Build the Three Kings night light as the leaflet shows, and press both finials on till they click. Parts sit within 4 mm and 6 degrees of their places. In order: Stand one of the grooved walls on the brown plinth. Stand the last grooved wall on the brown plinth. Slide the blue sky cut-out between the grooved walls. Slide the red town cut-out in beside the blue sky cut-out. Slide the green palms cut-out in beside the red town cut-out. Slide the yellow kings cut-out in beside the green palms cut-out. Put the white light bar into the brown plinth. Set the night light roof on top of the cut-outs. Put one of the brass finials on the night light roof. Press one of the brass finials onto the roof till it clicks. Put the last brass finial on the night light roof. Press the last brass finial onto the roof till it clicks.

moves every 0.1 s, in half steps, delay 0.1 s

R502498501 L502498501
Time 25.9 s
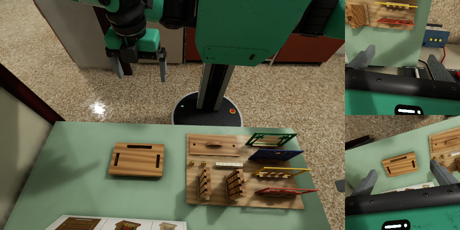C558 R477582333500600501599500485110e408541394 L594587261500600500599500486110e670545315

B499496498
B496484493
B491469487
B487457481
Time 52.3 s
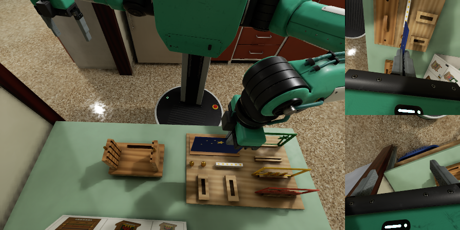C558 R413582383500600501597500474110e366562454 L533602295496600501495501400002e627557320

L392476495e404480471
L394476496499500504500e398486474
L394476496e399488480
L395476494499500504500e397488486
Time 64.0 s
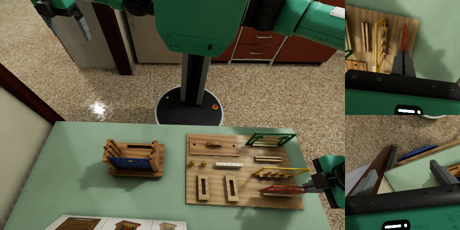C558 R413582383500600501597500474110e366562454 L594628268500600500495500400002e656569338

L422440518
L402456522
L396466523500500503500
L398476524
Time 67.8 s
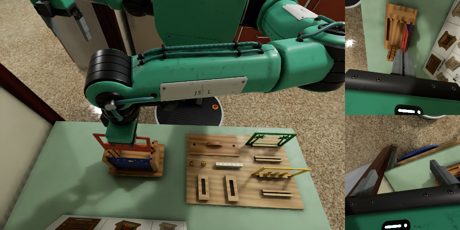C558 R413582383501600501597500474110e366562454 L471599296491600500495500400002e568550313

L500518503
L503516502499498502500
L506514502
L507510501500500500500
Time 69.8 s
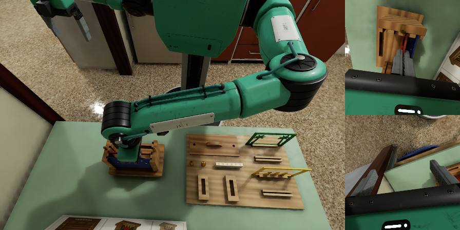C558 R413582383500600501597500474110e366562454 L469631296500600499496499400002e561565312

hold
hold
L503504502500500500510
L503504502500500500508
hold
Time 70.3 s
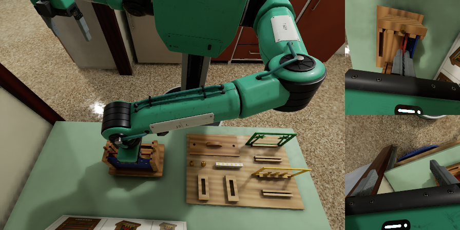C558 R413582383500600501597500474110e366562454 L469631296500600499496499400005e561565312

L502496501
L502478501
L502446501
L522432504
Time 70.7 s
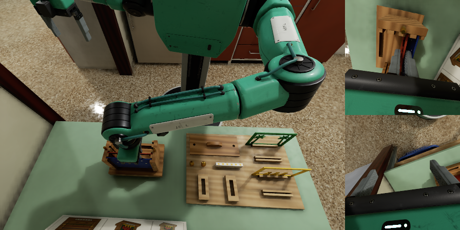C558 R413582383500600501597500474110e366562454 L469631296500600499496499400010e560564312

L555442510500500500504e555464495
L589464513e586472491
L605484516e599486491
L610498518e603496494
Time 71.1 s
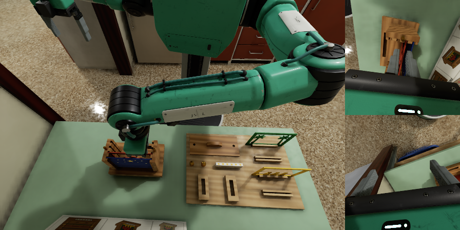C558 R413582383501600501597500474110e366562454 L476620297500600499496499400014e571557311

L609504519e604498500
L609506519e605500506
L612504519e605504511
L610504518503500500503e603504517
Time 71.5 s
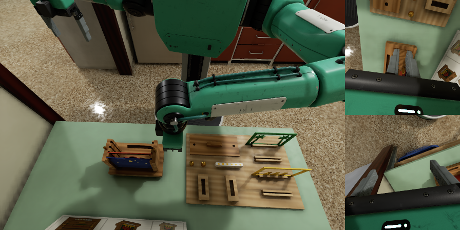C558 R413582383501600501597500474110e366562454 L501620300499600499496499400014e594556311

L610504518
L610504518
L609504519
L610504518501500498503e598506541
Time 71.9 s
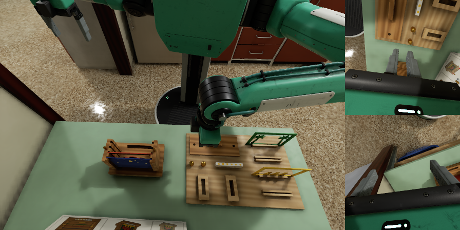C558 R413582383501600501597500474110e366562454 L521621303499600499496499400017e616557315

L610504518e597504548
L610504518
L609504519
L609504519
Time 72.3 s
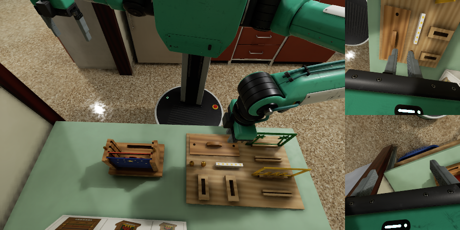C558 R413582383501600501597500474110e366562454 L547622306499600500496500400020e638559325

L608504518
L609502516501502498504
L609502516e577516583
L606504517500500500503
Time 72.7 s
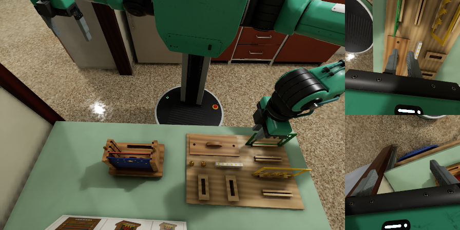C558 R413582383501600501597500474110e366562454 L569623310500600500495500400022e658564341

L605504518
L593508517
L573512514
L547510508
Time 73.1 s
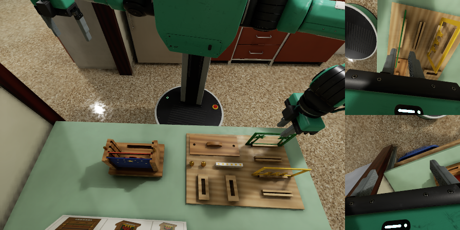C558 R413582383500600501597500474110e366562454 L591624313499600500495500400025e672569360

hold
L504500501
hold
L500498503
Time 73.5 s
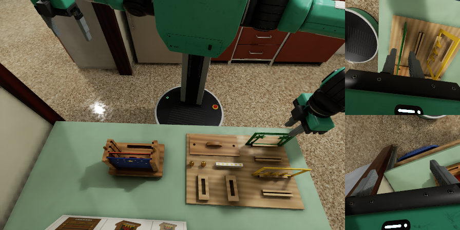C558 R413582383500600501597500474110e366562454 L597626313499600500495500400025e675571365

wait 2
L499498502
hold
L499498502
hold
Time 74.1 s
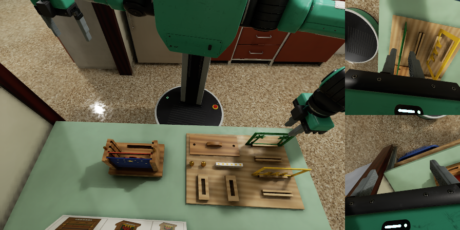C558 R413582383500600501597500474110e366562454 L597626314500600500495500400025e675571365

hold
L500514503
L500532503
L500542503500500497500
L502540501
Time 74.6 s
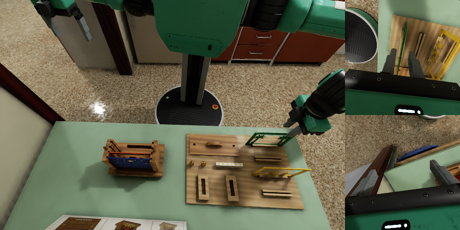C558 R413582383500600501597500474110e366562454 L597629314500600500495500400025e675572365

L500532503
L500520503
L500510503
hold
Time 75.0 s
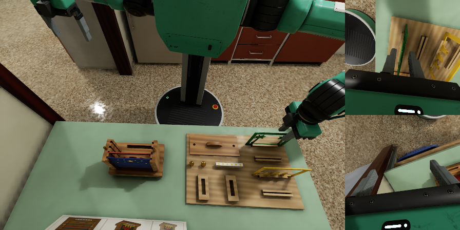C558 R413582383500600501597500474110e366562454 L597636314501600500495500400025e674573364

hold
L502498501500500500475
hold
hold
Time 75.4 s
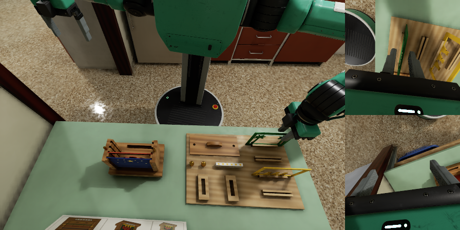C558 R413582383500600501597500474110e366562454 L597637314501600500495500400025e674573364

L499498502
hold
hold
L500498503
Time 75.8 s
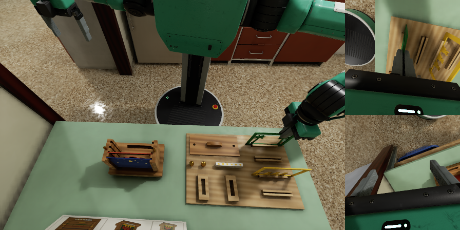C558 R413582383500600501597500474110e366562454 L597637314501600500495500400002e674573364

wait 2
L500480503
L499458502
L490436500e496482492
L476426499502500501500e490474480
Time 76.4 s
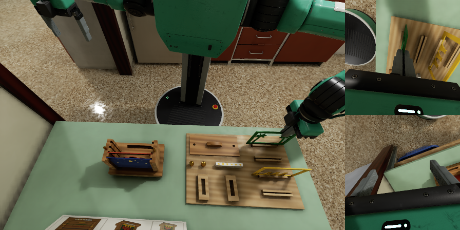C558 R413582383500600501597500474110e366562454 L597633314501600500495500400002e675572364

L444436494500500503500
L416454490
L400468488
L396472490500500503500
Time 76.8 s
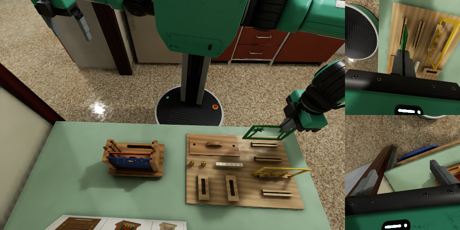C558 R413582383500600501597500474110e366562454 L589621313500600500495500400002e669567355

L398474491
L399474490499500504500e424466425
L399476490e420464430
L396474490e413468432
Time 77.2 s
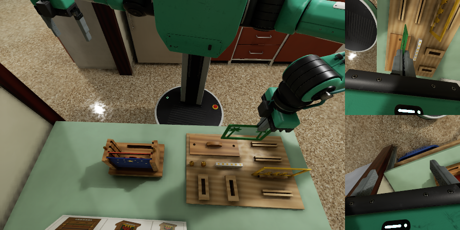C558 R413582383500600501597500474110e366562454 L564614310499600501495501400002e654560338

L396474490499500504500e413474440
L399474490e412476447
L400474488e407478450
L399474490500500503500e408480456
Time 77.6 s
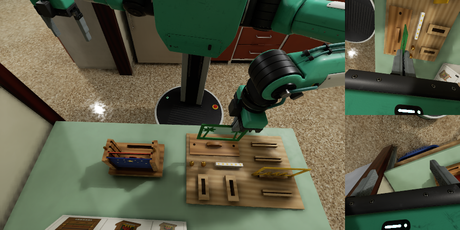C558 R413582383500600501597500474110e366562454 L542609308497600500495500400002e635553325

L399474490e406480462
L399474490499500504500e403482468
L399474490e404484473
L399476490e403488478
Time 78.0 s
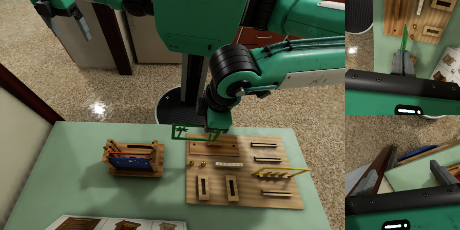C558 R413582383500600501597500474110e366562454 L523605306496600501495501400002e615549317

L397474488499500504500e402488482
L400474488e403490488
L402474489e401490494
L402476489498500503500e400494498
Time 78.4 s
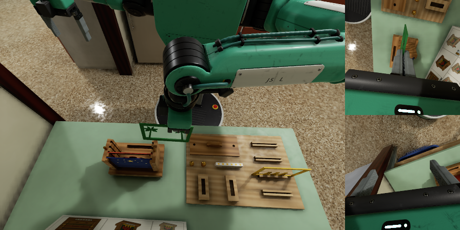C558 R413582383500600501597500474110e366562454 L498599303494600501495501400002e594546313

L405476489e405496502
L413484491499500504500e412500505
L432502493
L455518496
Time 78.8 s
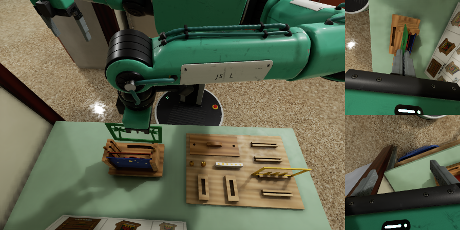C558 R413582383500600501597500474110e366562454 L477594301492600501495501400002e574544314

L481516498
hold
hold
hold
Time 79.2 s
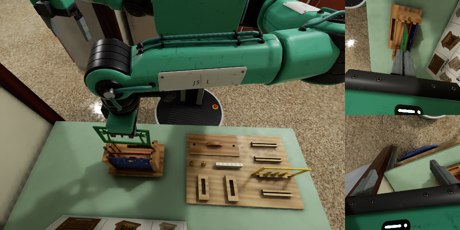C558 R413582383500600501597500474110e366562454 L471597300492600501495500400002e568546314

L502498501
hold
hold
L504498501
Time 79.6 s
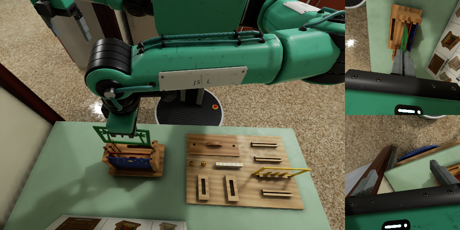C558 R413582383501600501597500474110e366562454 L471597300492600501495500400002e568546314

hold
hold
hold
L503508500
L503518500
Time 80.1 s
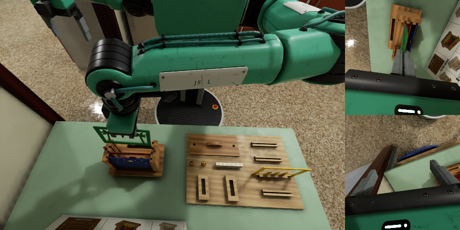C558 R413582383501600501597500474110e366562454 L471598300492600501495500400002e568546314

L504522501
L504520501
L503518502
L503516502
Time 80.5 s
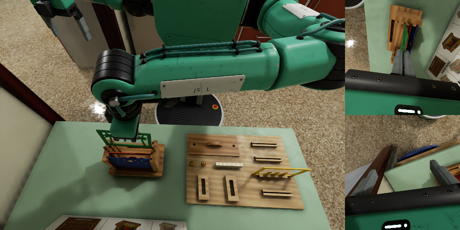C558 R413582383501600501597500474110e366562454 L471602300492600501495500400002e569549313

L504512501
L506510499498498499500
L504508501500498497500
L500506503499500494500
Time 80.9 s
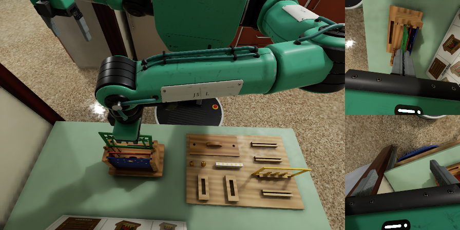C558 R413582383501600501597500474110e366562454 L471605300492600500496500400002e569550313

L498506503498500493500
L496508502499500492500e475496506
L494518501501500493500e474502505
L494530501499500494500
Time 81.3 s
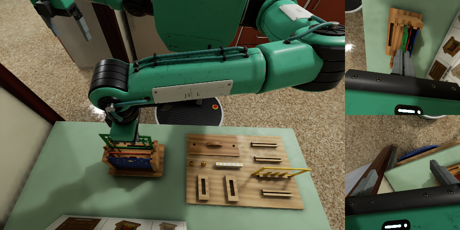C558 R413582383501600501597500474110e366562454 L470607300498600500496500400002e565550314

L498546503498500496500
L502558501
L503566502
L502564501e491534495
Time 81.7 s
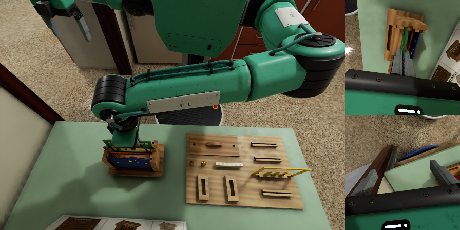C558 R413582383501600501597500474110e366562454 L470618300500600499496499400002e562554313

L502552501500500500500e490528497
L502542501e491522498
L503532502
L503522502
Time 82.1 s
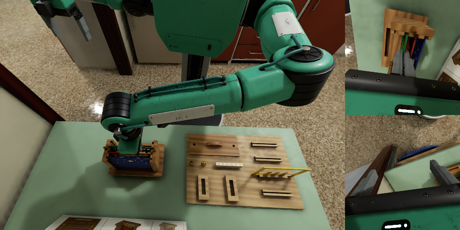C558 R413582383501600501597500474110e366562454 L469628300500600499496499400002e561560312

L503510502
hold
hold
hold
L503502500500500500510
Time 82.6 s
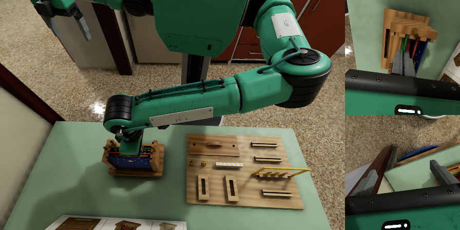C558 R413582383500600501597500474110e366562454 L469631300500600499496499400002e561562312

L503502500500500500508
hold
hold
L503478502
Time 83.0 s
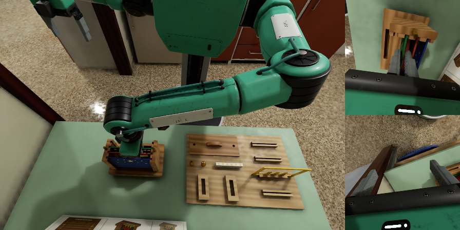C558 R413582383501600501597500474110e366562454 L469632300501600499496499400010e561562312

L503448502
L520434500
L554440496e551464497
L584464490502500501503e577474492
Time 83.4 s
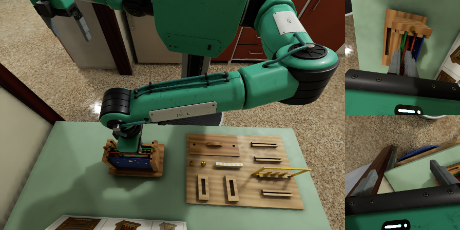C558 R413582383501600501597500474110e366562454 L470625300500600499496499400010e563558312

L604484487
L608500488
L608504488
L607504490e598500505
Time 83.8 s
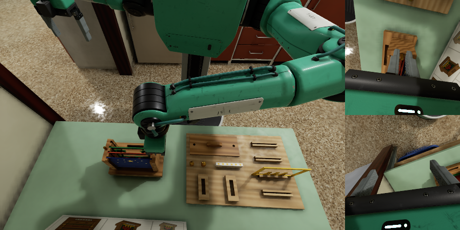C558 R413582383501600501597500474110e366562454 L487619298500600500496499400013e583555311

L609504491e594498510
L607504490501500498504e593502514
L608504488e592506519
L608504488e593506524
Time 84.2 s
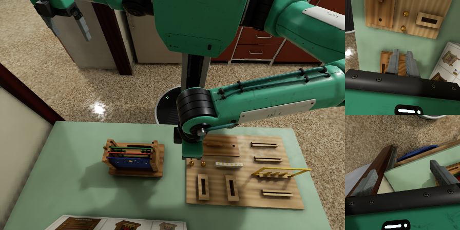C558 R413582383501600501597500474110e366562455 L512620294500600500496500400017e604555312

L607502490
L608502488500500500503
L608504488
L608506488e580508540
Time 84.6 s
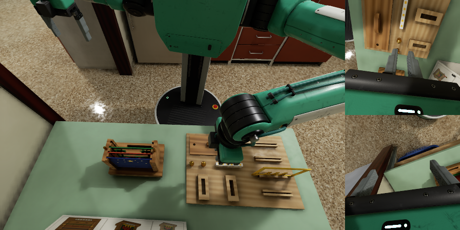C558 R413582383501600501597500474110e366562454 L535621291500600500496500400020e624557318

L608504488
L607502490
L607504490
L608504488500500500504
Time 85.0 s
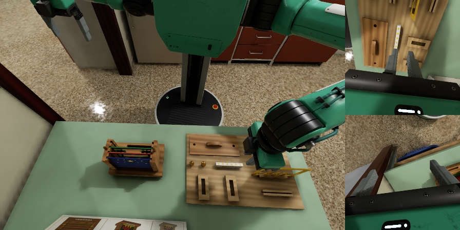C558 R413582383501600501597500474110e366562454 L555622288500600500496500400020e642559328

L605504488e559510551
L605504488501500498503
L603504489
L591508490
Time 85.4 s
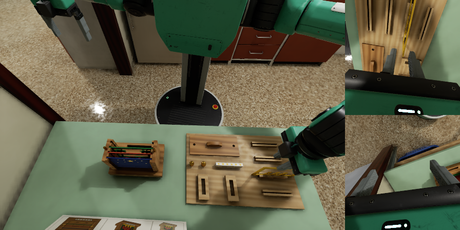C558 R413582383500600501597500474110e366562454 L580624285500600500495500400025e656562339

L572512493
L545510497
L520504500
L504498501
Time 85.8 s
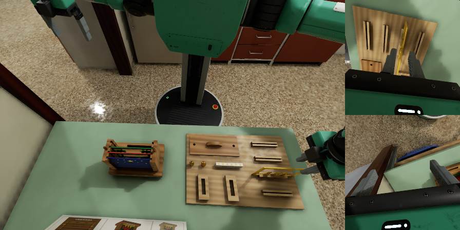C558 R413582383500600501597500474110e366562454 L595626283500600501496501400025e663566347

hold
hold
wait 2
L498498503
hold
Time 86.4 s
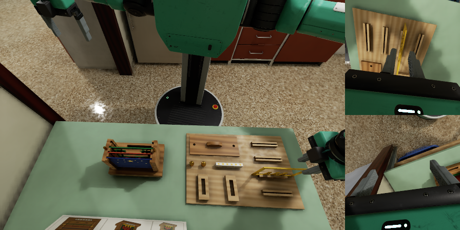C558 R413582383500600501597500474110e366562454 L596626283500600501496501400025e663566347

hold
hold
L499516502499502502500
L499532502
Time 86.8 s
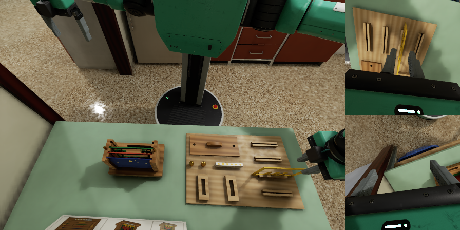C558 R413582383500600501597500474110e366562454 L596626283500600501496501400025e663566347

L500542500e496502495
L500538500e496502495
L499530502498500499500
L500520503
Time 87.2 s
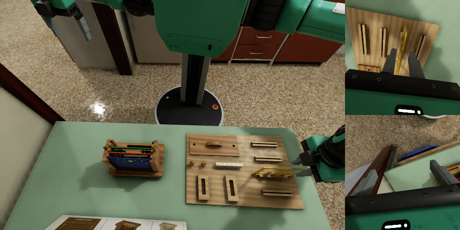C558 R413582383500600501597500474110e366562454 L595634283500600500495500400025e663567347

L500510503
hold
hold
L499498502500500500475
